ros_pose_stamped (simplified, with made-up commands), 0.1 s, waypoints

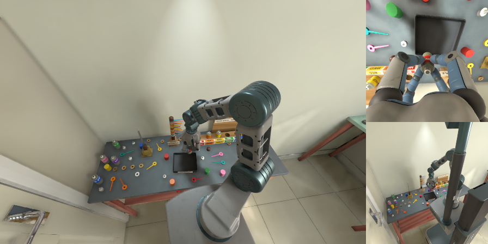R 416 8 113, 0 1 -100, 79 61 0, 27, tips 0 -21 157, 23 0 157, 0 25 157, -23 0 157. Base. Camera 18 145 787, 66 -16 -73, -23 -97 0
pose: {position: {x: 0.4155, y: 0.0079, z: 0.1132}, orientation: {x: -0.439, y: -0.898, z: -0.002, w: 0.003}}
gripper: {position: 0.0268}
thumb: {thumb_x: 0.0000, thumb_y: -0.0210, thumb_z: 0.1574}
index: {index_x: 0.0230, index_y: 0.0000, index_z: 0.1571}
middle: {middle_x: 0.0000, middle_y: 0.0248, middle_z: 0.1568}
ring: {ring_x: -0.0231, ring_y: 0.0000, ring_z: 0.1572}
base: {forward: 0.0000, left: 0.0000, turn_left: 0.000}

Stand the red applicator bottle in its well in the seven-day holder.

pose: {position: {x: 0.4476, y: -0.0305, z: 0.1132}, orientation: {x: -0.426, y: -0.905, z: -0.001, w: 0.000}}
gripper: {position: 0.0125}
thumb: {thumb_x: 0.0000, thumb_y: -0.0118, thumb_z: 0.1532}
index: {index_x: 0.0098, index_y: 0.0000, index_z: 0.1509}
middle: {middle_x: 0.0000, middle_y: 0.0117, middle_z: 0.1506}
ring: {ring_x: -0.0102, ring_y: 0.0000, ring_z: 0.1513}
